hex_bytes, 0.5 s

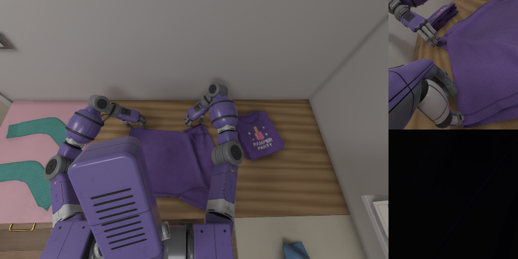R 31 861 476, -2 100 -1, -91 -2 -42, 33, tips 15 23 124, 21 71 125, 4 71 125, -13 71 122. L -270 866 458, 2 100 0, -100 2 -7, 33, tips 14 -22 124, 21 -71 125, 4 -71 125, -13 -72 122. Base. Camera 903, 3 89 46, 100 -3 0

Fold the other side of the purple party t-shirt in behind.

7F480384F800800800A8A8008008008008008008008008008008008008067F383A800800800A70800800800800800800800800800800800800800800800
